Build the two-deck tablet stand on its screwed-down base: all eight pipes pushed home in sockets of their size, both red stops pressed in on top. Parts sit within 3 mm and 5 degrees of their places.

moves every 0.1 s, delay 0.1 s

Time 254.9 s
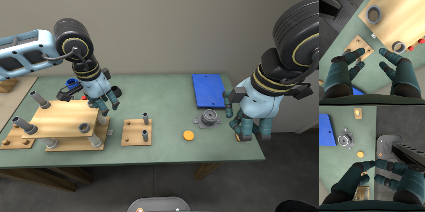C553 R548574295500600500505500400000t501501632i519513605m481513606r481487606e619529269 L458592320499600499426500567029t519523631i519477631m481475631r481526631e394539280

L570526521t500499500i500500501m500503500r500497500
L565529520t500501500i500499500m500502500r500499500
L553531516
L538530511i500498500
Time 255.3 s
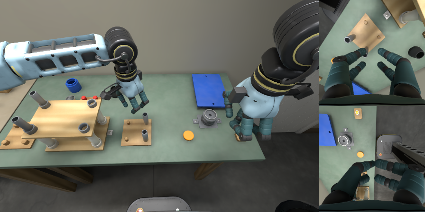C553 R548574295500600500505500400000t501501632i519513605m481513606r481487606e619529269 L477598327499600499426500567024t519520631i519480631m481478631r481521631e412541293

L522522506
hold
hold
L500501499501501499500
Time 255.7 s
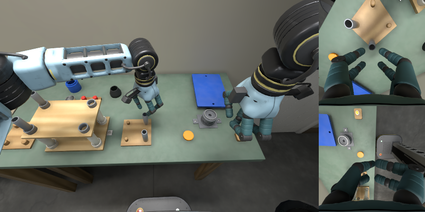C553 R548574295500600500505500400000t501501632i519513605m481513606r481487606e619529269 L489607330499600499426500567029t519523631i519478631m481477631r481522631e421544297

hold
hold
hold
hold
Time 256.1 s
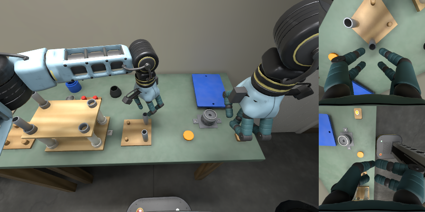C553 R548574295500600500505500400000t501501632i519513605m481513606r481487606e619529269 L490607331500600500426500567029t519523631i519478631m481477631r481522631e421544297

hold
L498500499
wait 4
L498509499
L498519500
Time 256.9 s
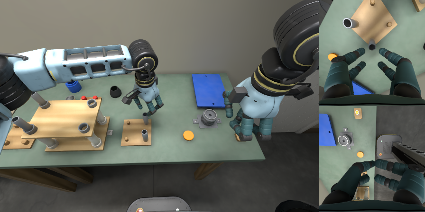C553 R548574295500600500505500400000t501501632i519513605m481513606r481487606e619529269 L489607331500600500426500567029t519523631i519478631m481477631r481522631e421545297

L498528500
L498530500
L499522499
hold
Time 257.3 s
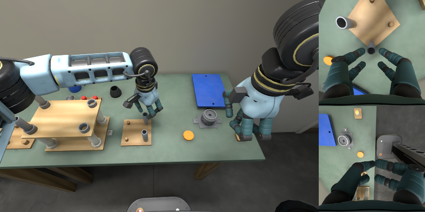C553 R548574295500600500505500400000t501501632i519513605m481513606r481487606e619529269 L489614331500600500426500567029t519523631i519478631m481477631r481522631e421548297

hold
Lt500496500i500505500m500505500r500495500
hold
L499500499t500496500m500505500r500495500
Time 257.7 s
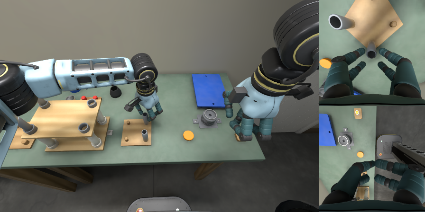C553 R548574295500600500505500400000t501501632i519513605m481513606r481487606e619529269 L489617331500600500426500567028t519522631i519478631m481478631r481522631e421549297

Lt500499499m500503499r500498499
Lt500495499i500507498m500508498r500493498
Lt500499500i500502499m500503499r500497499
Lt500496499i500507498m500507498r500493498
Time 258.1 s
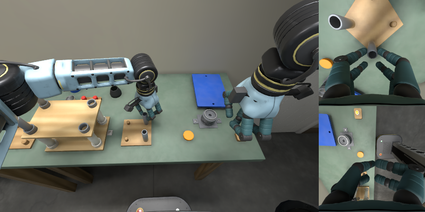C553 R548574295500600500505500400000t501501632i519513605m481513606r481487606e619529269 L489617331500600500426500567019t519518630i519483631m481483631r481517630e421549297

Lt500493498i500512496m500510497r500490497
L499498499t500491497i500513495m500511496r500489496
L499487499t500491497i500513495m500509496r500491496
L498474499i500511496m500504498r500496498
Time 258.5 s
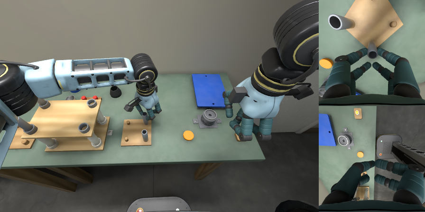C553 R548574295500600500505500400000t501501632i519513605m481513606r481487606e619529269 L489617331500600500426500567016t519517630i519485630m481493628r481508628e421549297

L492459499t500494498i500508497m500500501r500500501
L483448500t500496499i500506498m500497501r500502501
L469446500t500497500i500504499m500496502r500504502
L456448501500499500500t500498500i500503500m500496502r500504502
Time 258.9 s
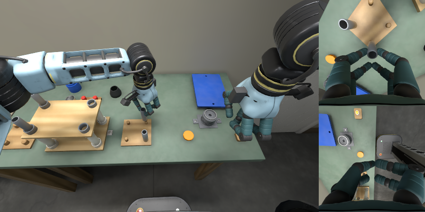C553 R548574295500600500505500400000t501501632i519513605m481513606r481487606e619529269 L487608331500600500426500567016t519517630i519484630m481493628r481508628e419545296

L445453500t500498500m500496502r500504502
L439457500i500502499m500496501r500504501
L436461501499500500500t500499500
L434463501i500502499
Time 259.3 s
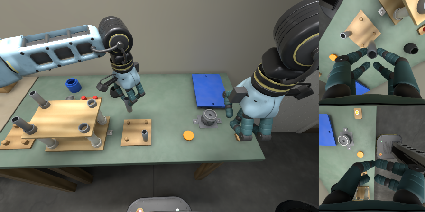C553 R548574295500600500505500400000t501501632i519513605m481513606r481487606e619529269 L473592331500600501426500567018t519517631i519483631m481488630r481512630e407539290

L434467501r500502501
L436472501m500499501e467493470
L446483500i500501500e474494474
L459493500m500499500e482497481
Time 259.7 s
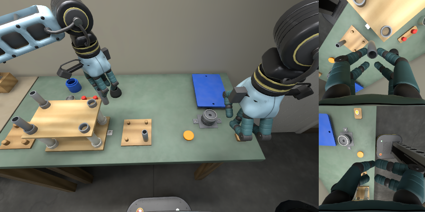C553 R548574295500600500505500400000t501501632i519513605m481513606r481487606e619529269 L456583332501600500426501567018t519518631i519483631m481487630r481514630e396536281

L474500500t500499500e489500488
Le495502495
hold
hold
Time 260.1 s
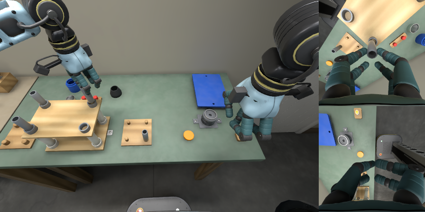C553 R548574295500600500505500400000t501501632i519513605m481513606r481487606e619529269 L443580332501600500426501567019t519518631i519483631m481486630r481515631e391536276

hold
L500499498
hold
hold
hold
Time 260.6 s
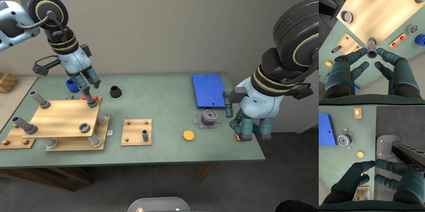C553 R548574295500600500505500400000t501501632i519513605m481513606r481487606e619529269 L442580332500600500426500567019t519518631i519483631m481486630r481515631e391536276

hold
hold
L501500499
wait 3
L499501500
L499503500
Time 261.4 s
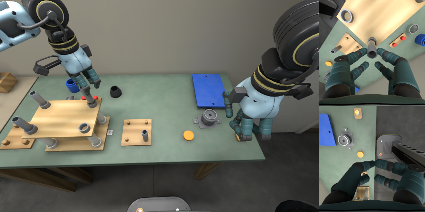C553 R548574295500600500505500400000t501501632i519513605m481513606r481487606e619529269 L443581332500600500426500567019t519518631i519483631m481486630r481515631e391536276

L499506500
L500509500
L500511499
L500512499
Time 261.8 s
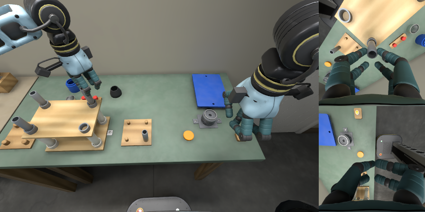C553 R548574295500600500505500400000t501501632i519513605m481513606r481487606e619529269 L443583332500600500426500567019t519518631i519483631m481486630r481515631e391537276

L500510498
L500508498
L501505498
L501503498
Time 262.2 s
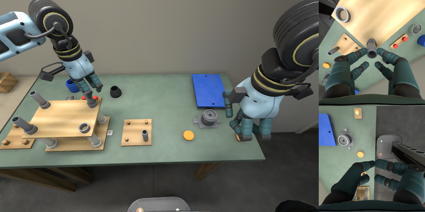C553 R548574295500600500505500400000t501501632i519513605m481513606r481487606e619529269 L443586332500600500426500567019t519518631i519483631m481486630r481515631e391538276

L501503499t500500499i500501500
L500506499t500501500i500499500m500499500r500501500
L500514499t500504500i500496500m500496500r500504500
L500522499t500506500i500494500m500494500r500506500
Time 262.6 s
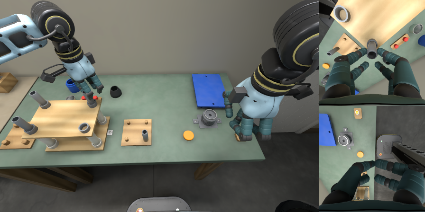C553 R548574295500600500505500400000t501501632i519513605m481513606r481487606e619529269 L443587332500600500426500567020t519518631i519482631m481485630r481515631e391538276

L500529499t500516500i500484500m500483501r500518500
L500533499t500525500i500474500m500472501r500528500
L500534498t500529500i500470500m500468501r500532500
L500532498
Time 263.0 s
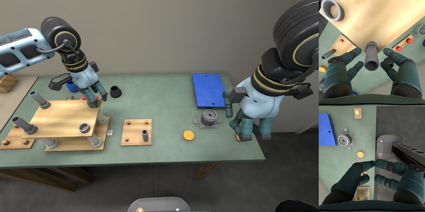C553 R548574295500600500505500400000t501501632i519513605m481513606r481487606e619529269 L443596332500600499426501567057t519538632i519465632m481466632r481534632e390541276

L499527497m500486499
L498521497
L498517496
L498515496
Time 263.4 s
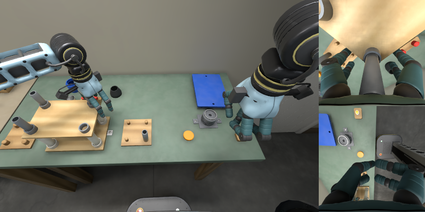C553 R548574295500600500505500400000t501501632i519513605m481513606r481487606e619529269 L443604332500600500426501567089t519553631i519448632m481448631r481552631e390545276

Lm500499500
L497513498
hold
hold
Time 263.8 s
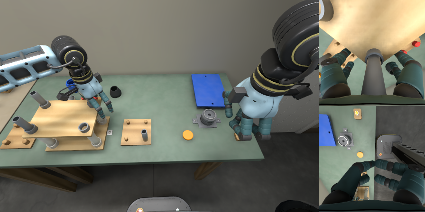C553 R548575296500600500505500400000t501501632i519513605m481513606r481487606e618529270 L442605332500600500426500567090t519553631i519447631m481447631r481552631e389545277

hold
hold
L498500498
L497486498t500494500i500505500m500506500r500494500
L497466499501501499500t500488500i500511500m500512500r500488500
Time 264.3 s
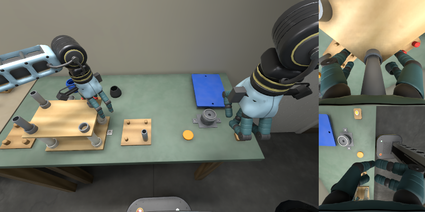C553 R548575296500600500505500400000t501501632i519513605m481513606r481487606e618529270 L442605332500600499426500567090t519553631i519447631m481447631r481552631e389545277

L499445499501504499500
L501429497501508500500t500501500i500504500m500511500r500489500e502473499
L504426496500513500500i500496500m500511500r500489500
L510432494500518500500m500512500r500488500
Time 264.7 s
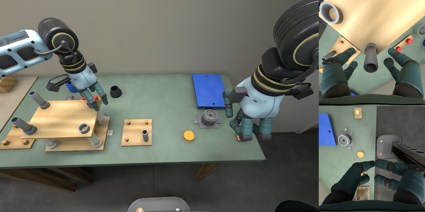C553 R548574295500600500505500400000t501501632i519513605m481513606r481487606e620529269 L442592331501600500428500569071t519543631i519456631m481458631r481542631e390541275

L519444490500522500500m500512500r500488500
L532468485500523500500m500512500r500488500
L543492479500524500500t500497500i500503500m500502499r500498499
L550516475500522500500t500492500i500511500m500506498r500494498
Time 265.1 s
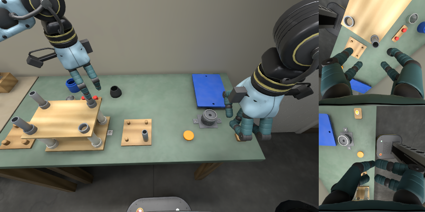C553 R548574295500600500505500400000t501501632i519513605m481513606r481487606e619529269 L447574329501600500443500582082t519549631i519451632m481471631r481529631e392534277

L553532473500520500500t500490500i500509500m500505500r500496500
L553542473500518500500t500489499i500510499m500504500
L553546474500517500500t500489500i500511500m500503501
L553548474500516499500t500488500i500511500
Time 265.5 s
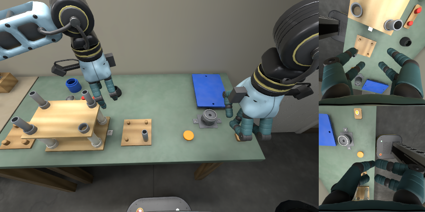C553 R548574295500600500505500400000t501501632i519513605m481513606r481487606e619529269 L462581322500600500463499593064t519540631i519459631m481476631r481524631e397535283

L553548474500516499500t500488500i500512500e532515524
L553548474500516499500t500490500i500512500e536515524
L551546474500516499500t500497499i500506498m500506498r500494498
L544540477500514499500t500497500i500504500m500500499r500500499
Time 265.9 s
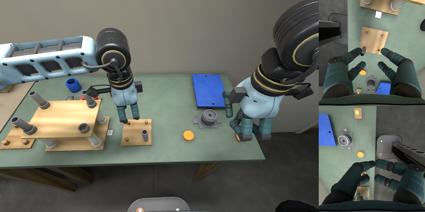C553 R548574295500600500505500400000t501501632i519513605m481513606r481487606e619529269 L479595315500600500480500598037t519526631i519472631m481477631r481523631e407540290

L535532481500511499500t500497500i500504499m500504499r500496499
L522520488500507499500t500493499i500509498m500508498r500492498
Lt500499500i500502500m500501500r500499500
Li500499501m500496501r500504501
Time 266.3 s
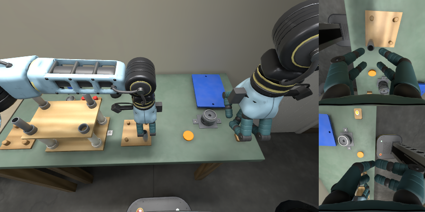C553 R548575295500600500505500400000t501501632i519513605m481513606r481487606e619529269 L491607309500600500493500600027t519521631i519478630m481481630r481519630e416544295

hold
L499501499
Li500499500
hold
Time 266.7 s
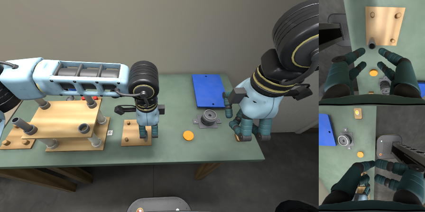C553 R548575295500600500505500400000t501501632i519513605m481513606r481487606e619529269 L492608309500600500494500600028t519522631i519478631m481478631r481522631e417545296

hold
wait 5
L498510499
L498520499
L498528499
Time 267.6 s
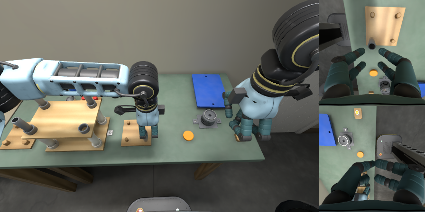C553 R548575295500600500505500400000t501501632i519513605m481513606r481487606e619529269 L492608309500600500494500600029t519522631i519477631m481478631r481522631e417545296

L498529499
L499522499
L499513499
hold
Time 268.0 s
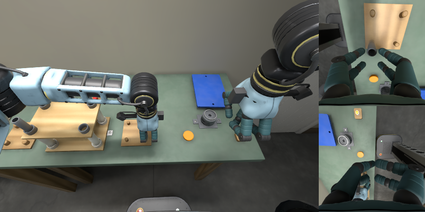C553 R548575295500600500505500400000t501501632i519513605m481513606r481487606e619529269 L492616309500600500494500600029t519522631i519477631m481478631r481522631e417549296

Lt500496500i500505500m500504500r500495500
hold
Lt500496500m500505500
Li500503499m500503499r500497499
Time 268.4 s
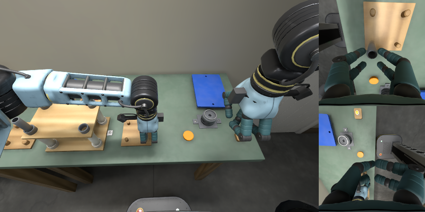C553 R548575295500600500505500400000t501501632i519513605m481513606r481487606e619529269 L492618309500600500494500600023t519520631i519480631m481480631r481520631e417550296

Lt500495499i500508498m500508498r500492498
Lt500491497i500514495m500513495r500487495
L499497499t500491497i500514495m500513495r500487495
L499488499t500490497i500514495m500510496r500490496
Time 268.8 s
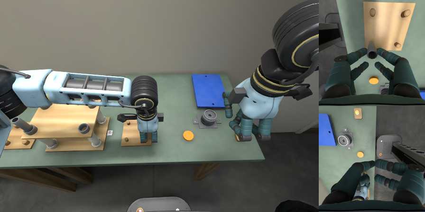C553 R548575295500600500505500400000t501501632i519513605m481513606r481487606e619529269 L492618309500600500494500600017t519517631i519484630m481487629r481512629e417550296

L499477499500501500500t500492497i500512496m500504499r500496499
L497466498500505500500t500494498i500510497m500500501r500500501
L493460498500510500500t500496499i500507498m500497502r500503502
L483457496500516500500t500497499i500506498m500496502r500504502
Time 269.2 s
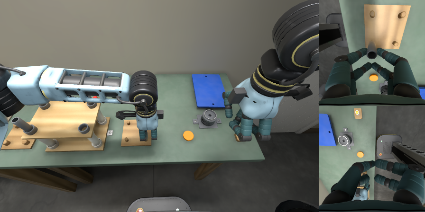C553 R548575295500600500505500400000t501501632i519513605m481513606r481487606e619529269 L491613309500600500495500600016t519516630i519484631m481493627r481507627e416548295

L472456495500520501500t500498500i500505499m500495502r500505502
L459458492500522501500t500499500i500504499m500495502r500505502
L449459491500522501500i500503499m500496501r500504501
L442462490500522500500m500497501r500503501
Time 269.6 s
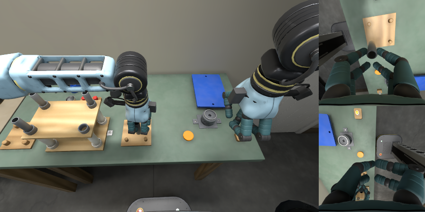C553 R548575295500600500505500400000t501501632i519513605m481513606r481487606e619529269 L485600307500600500514500599018t519517631i519483631m481488629r481511630e409542292

L439464489499522500500i500502500m500497501r500503501
L437466489499521501500t500499500
L437468488499520501500
L438472489500520501500i500502499
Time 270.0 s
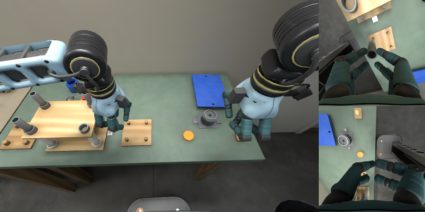C553 R548575295500600500505500400000t501501632i519513605m481513606r481487606e619529269 L467588305501600500536499593019t519517631i519482631m481485631r481514631e394539280

L442477489500521501500
L452487491499522501500m500499500r500501500
L465497493499522501500
L479502495499516501500
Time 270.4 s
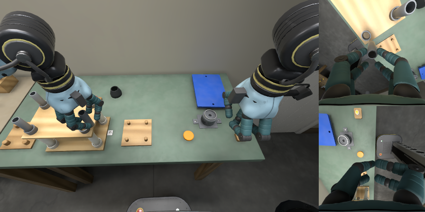C553 R548575295500600500505500400000t501501632i519513605m481513606r481487606e619529269 L451581302501600501553499585019t519518631i519483631m481485631r481515631e383539265

hold
hold
L499500499
hold
